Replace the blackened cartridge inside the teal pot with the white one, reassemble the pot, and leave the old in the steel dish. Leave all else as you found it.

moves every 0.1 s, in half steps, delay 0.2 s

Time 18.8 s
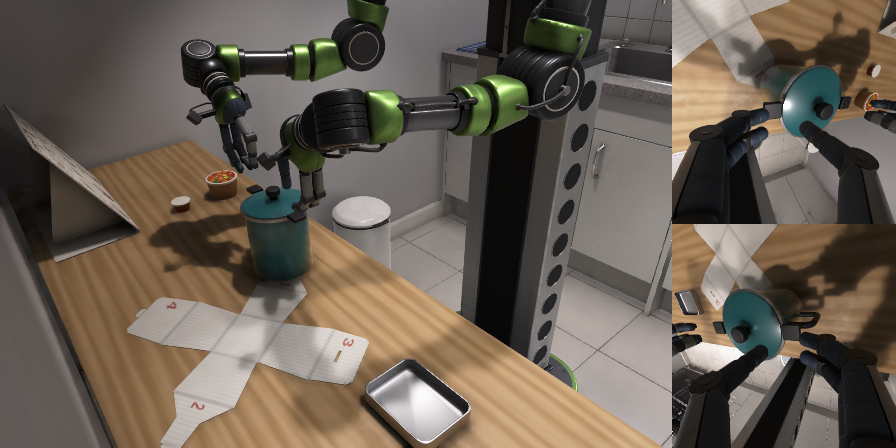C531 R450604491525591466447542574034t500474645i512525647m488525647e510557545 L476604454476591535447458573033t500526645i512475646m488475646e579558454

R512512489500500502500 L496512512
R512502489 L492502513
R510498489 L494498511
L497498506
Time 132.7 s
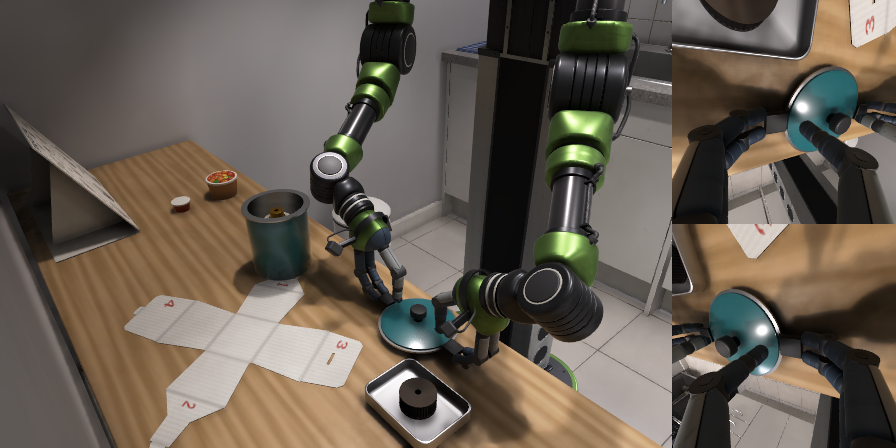C531 R514643433524591466447542574036t500474645i512527647m488527647e526558533 L536642401476591534447458574036t500526646i512473647m488473647e589557438

R497434506i500495499 L496436512
R492408515 L489408519i500506499m500506499
R478390529i500494499m500495499 L477390535i500506499m500507499
R465388546m500494499 L462388553i500506498m500507498
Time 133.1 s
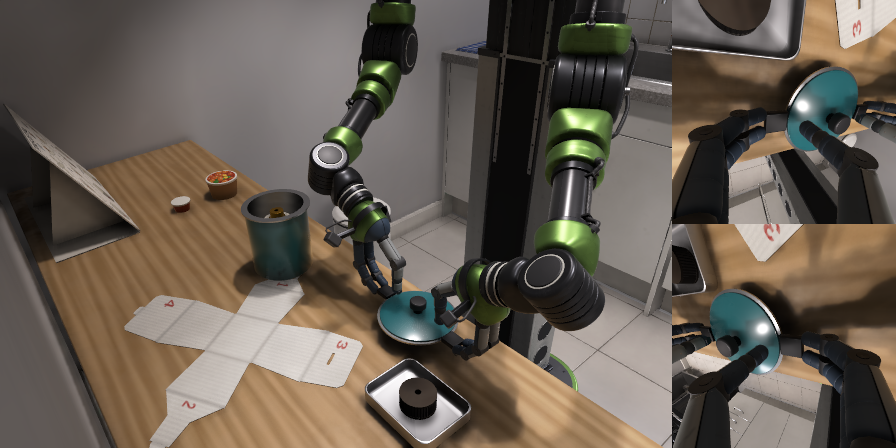C531 R513634434524591466447542574036t500474645i512527647m488527647e528560538 L535634401476591534447458574036t500526646i512473647m488473647e591559443

R449398564i500493499 L448398569i500507498
R439410574500498498500 L436412582m500507498
R432420581m500493499 L429422589
R430426585i500492499 L428426593504498503500
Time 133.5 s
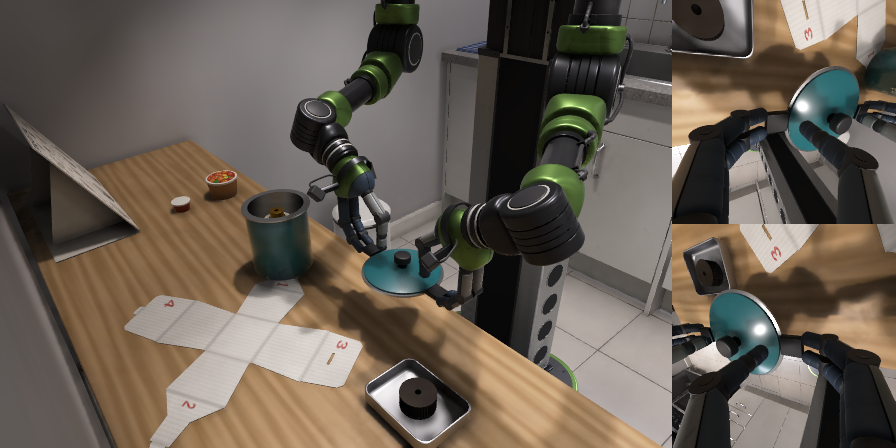C531 R505616444524591465447542574036t500474645i512527647m488527647e531561546 L528616411476591533447459574035t500526646i512474647m488474647e594560453

R427434589m500492500 L426434597
R426444593m500492499 L423442600i500507499m500507499
R422456594500498500500i500492498m500492499 L419454604m500507498
R420466598 L417464605502500502500
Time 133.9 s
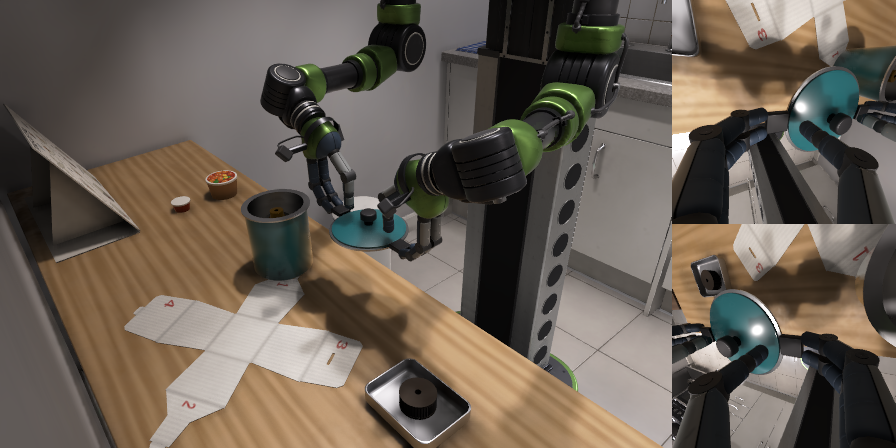C531 R492604459525591466447543573036t500474645i512527647m488527647e532561549 L515604427476591534446459574035t500526646i512474647m488474647e596561459

R417478600i500491498m500491498 L414478607m500508498
R417488600 L414486607i500508498
R422494596 L417492604
R429498589500498500500i500491498 L424496596m500508498
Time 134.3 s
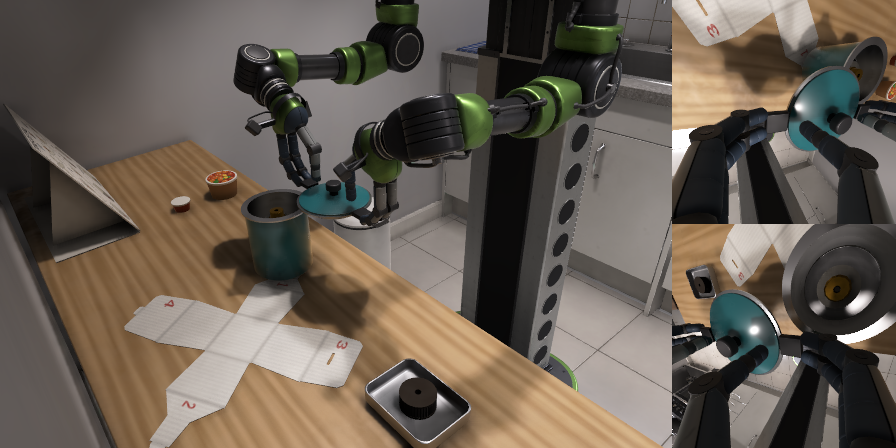C531 R477600476525590465447543573035t500474645i512526647m488526647e530561549 L500600444476591533446459574035t500526646i512474647m488474647e595561460

R446498571m500491498 L441496579m500509498
R463498549 L458496557502498502500i500508498
R482498526 L477496533
hold
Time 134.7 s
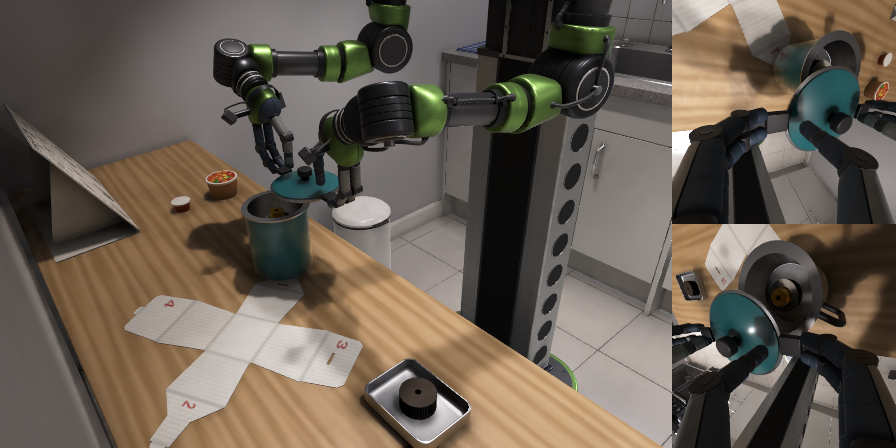C531 R465600490525590466446543573035t500474645i512526647m488526647e524560549 L489600458476591533446459574035t500526646i512474647m488474647e592561459

Rm500491497
hold
Li500508499m500509498
Ri500491498
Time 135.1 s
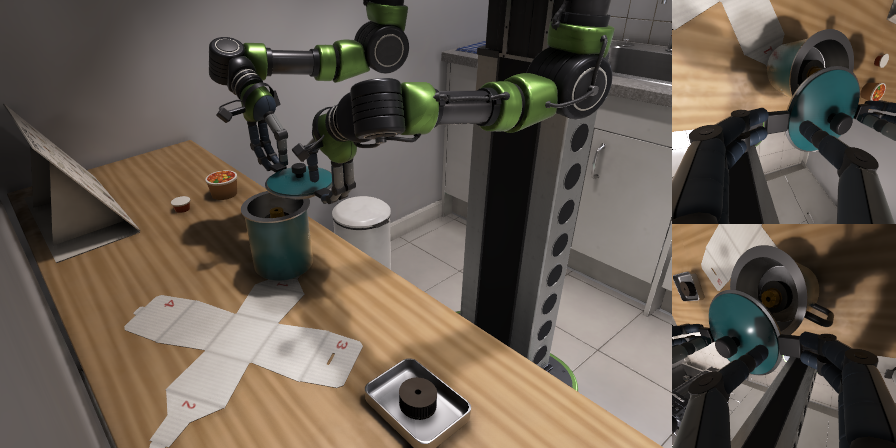C531 R464600491525591466446542573034t500474645i512525647m488525646e523560549 L488600459475591533446459573034t500526646i512475646m488474646e592561459

R505498497 L497498506
R493498493 L486498502i500509498
R477500491 L470498498
R454500485 L445498492
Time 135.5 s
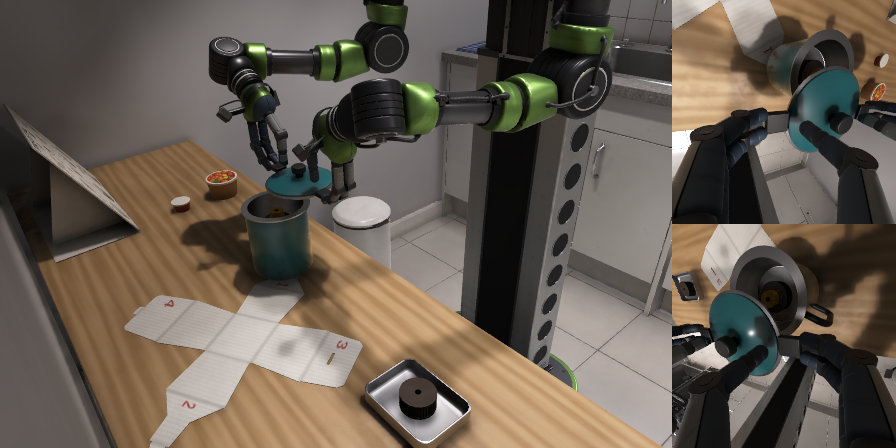C531 R464600491525591466446542573034t500474645i512525647m488525646e523560548 L487600459475591533446459573035t500526646i512474647m488474646e591561459

R436504483 L429502490
R442516484i500492498 L434514493
R461530489m500492499 L454526498m500510498
R487534494 L480532501
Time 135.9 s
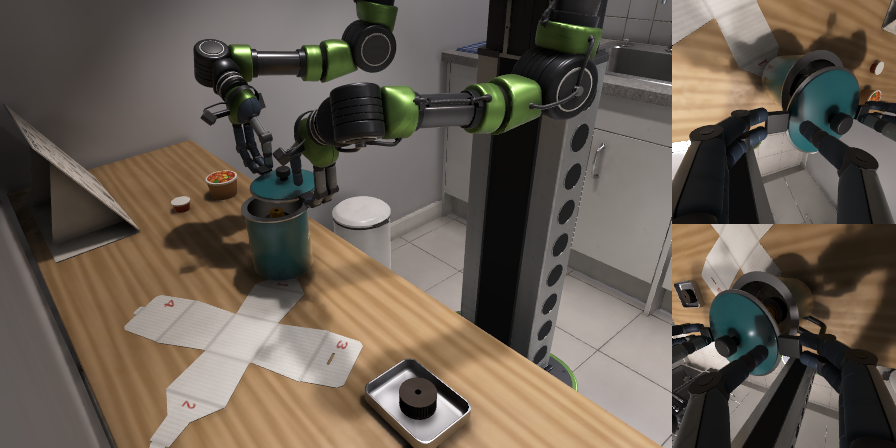C531 R453601489525591466446542573034t500474645i512525647m488525646e513558546 L477601457475591533446459573034t500526646i512474647m488474646e582559456

R501530496 L493528505
R506522497m500492498 L501522506i500509498
R507520495 L499518504i500509498
R507520495 L499518504
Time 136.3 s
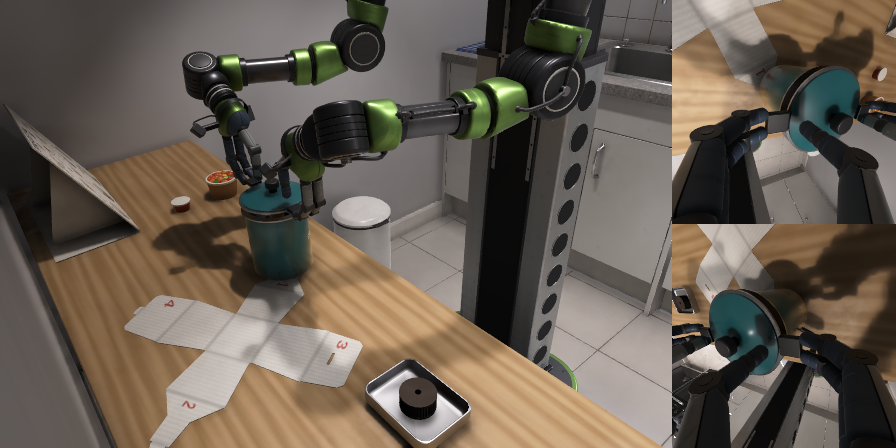C531 R451606489525591466446542573034t500474645i512525647m488525647e510557545 L475607456475591533446459573034t500526646i512475647m488475647e579558455

R505522495 L497520504
R505516497
hold
Lm500508499
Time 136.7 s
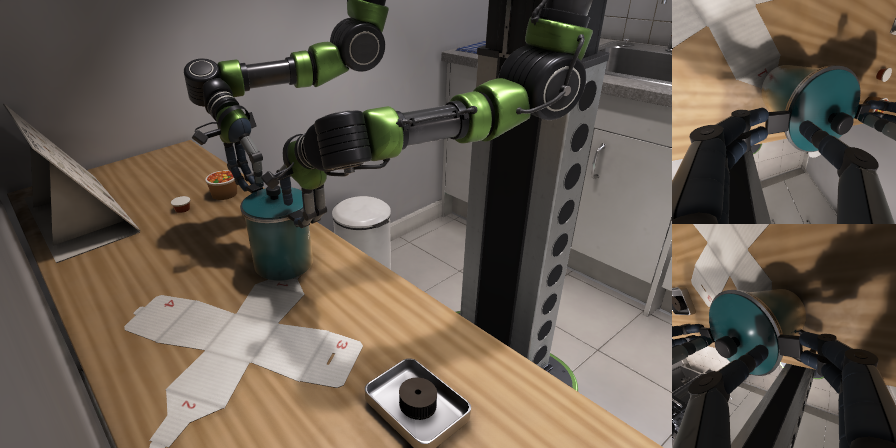C531 R451610489525591466446542573034t500474645i512525647m488525647e510557545 L475610456475591533446459573033t500526646i512476646m488476646e579558455

hold
hold
R499500506t500495500i500497498m500497499 L505502497t500504500i500502499m500502500
R494498515t500487501i500507499m500507500 L510500489t500512500i500492500m500492501
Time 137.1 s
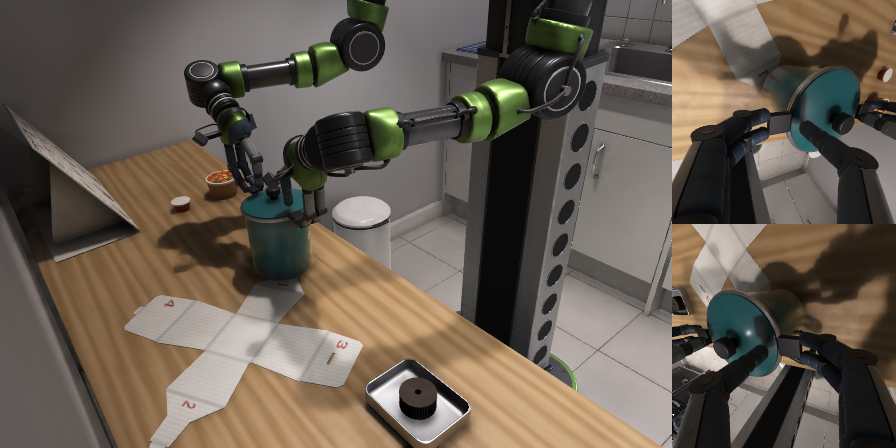C531 R451610489525591466446542573034t500474645i512525646m488525646e510557545 L475610456475591533446459573032t500526646i512477646m488477646e579558455

R489494519t500488500i500510499m500510500 L514496484t500513500i500488501m500488501
R489486519i500513500m500513500 L515488482i500486501m500486501
R494476513i500509501m500509500 L514476488i500490501m500490500
R493466509 L514466490
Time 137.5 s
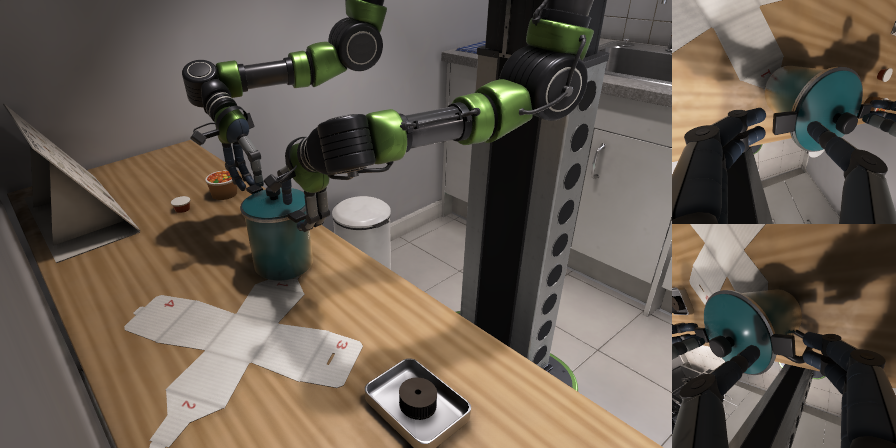C531 R449609491525590466446543573053t500462645i512532645m488532646e509557545 L476609454475591534446458573053t500538646i512468646m488468647e580559455

R478452501 L526450485
R456440494 L544436476
R433440485 L563434466
R422448479 L574444462
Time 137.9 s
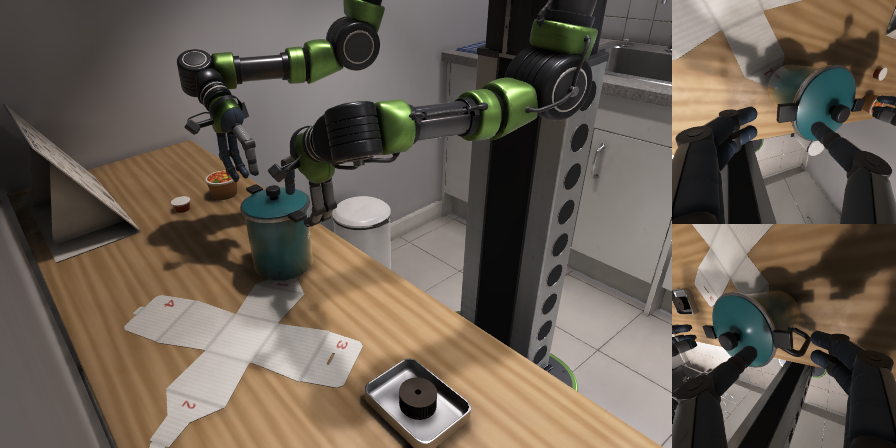C531 R445602492525590466446543573059t500461645i512537646m488537646e505556545 L480602451475591534446458573060t500539646i512463647m488462647e583559455

R430462480 L565460467
R449474487 L548474476
R475486494 L526486487
hold
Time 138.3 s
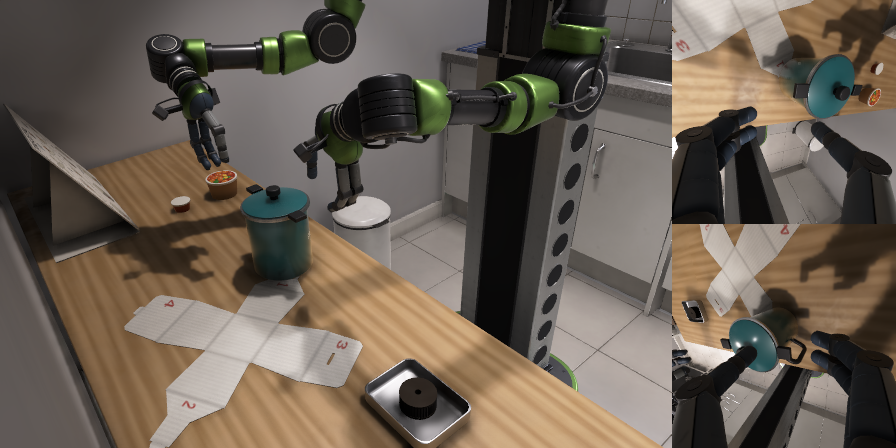C531 R432595489526590466446543573059t500461645i512537646m488537646e493550542 L491593445474591534446458573060t500539646i512462647m488462647e590560457

hold
hold
L502498500
hold
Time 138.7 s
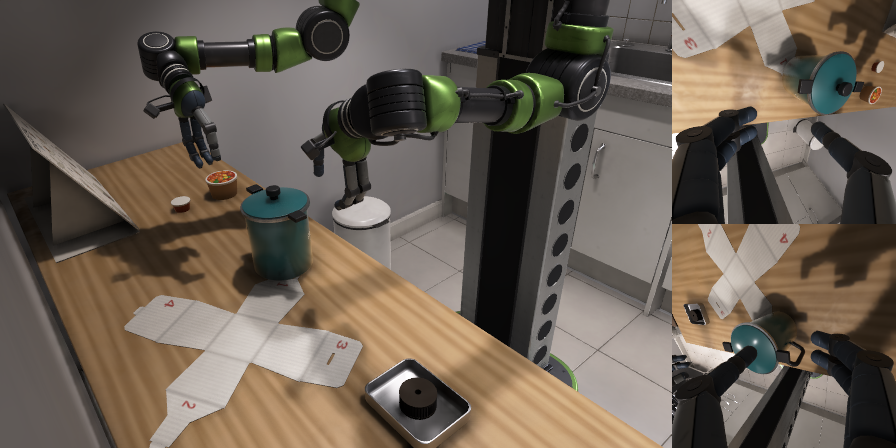C531 R431594488525590466446543573059t500461645i512537646m488537646e491549541 L493593445475591534446458573060t500539646i512462647m488462647e590560457

hold
R504498499 L504498501
R506498499
L504498499
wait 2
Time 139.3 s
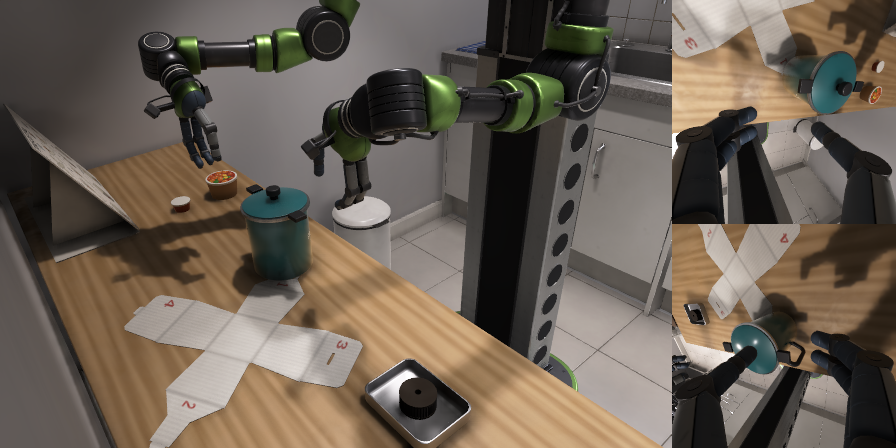C531 R431594488525590466446543573059t500461645i512537646m488537646e492549541 L493593445475591534446458573060t500539646i512462647m488462647e590560457

hold
hold
hold
R502498500
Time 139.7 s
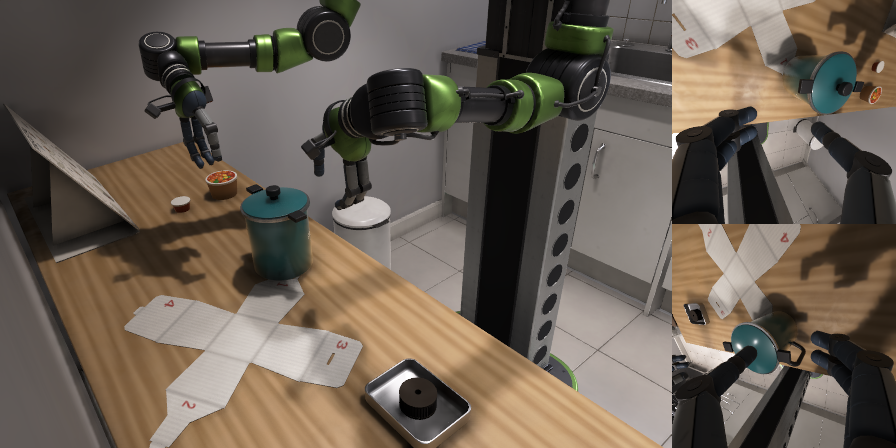C531 R431594488525590466446543573059t500461645i512537646m488537646e492549541 L493593444475591534446458573060t500539646i512462647m488462647e590560457

hold
hold
hold
hold
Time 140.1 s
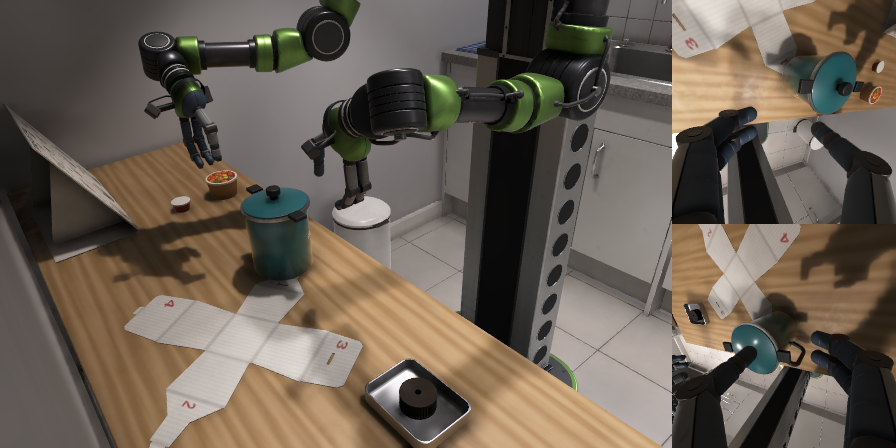C531 R431594488525590466446543573059t500461645i512537646m488537646e492549541 L493593444475591534446458573060t500539646i512462647m488462647e590560457

done
